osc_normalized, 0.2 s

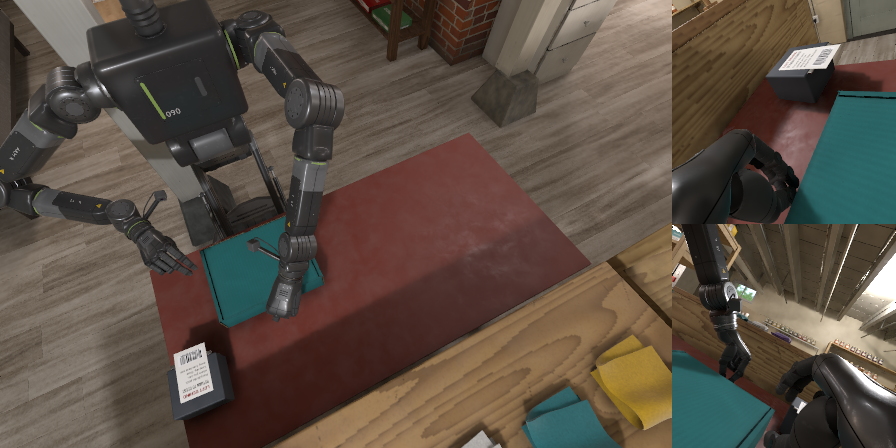R 381 -162 126, 61 40 -68, 68 17 71, 40, tips 15 19 124, 24 75 125, 6 74 126, -10 40 66, -21 39 59. L 556 5 49, -11 -13 -99, -77 64 0, 0, tips 16 -41 124, 24 -50 125, 6 -50 125, -10 -41 60, -21 -40 55. Base. Camera 853 83 932, -45 16 -88, 42 91 -5

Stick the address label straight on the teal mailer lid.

[0.161, -0.141, -0.039, 0.001, -0.091, -0.122, 0.14, 0.000, 0.000, 0.000, 0.000, 0.000, 0.000, 0.000, 0.000, 0.000, 0.000, 0.000, 0.000, 0.000, 0.000, 0.000, 0.000, 0.000, 0.000, 0.000, 0.000, 0.000, 1.00, 0.000, 0.000, 0.000, 0.000, 0.000, 0.000, 0.000, 0.000, 0.000, 0.000, 0.000, 0.000, 0.000, 0.000, 0.000, 0.000, 0.000, 0.000]
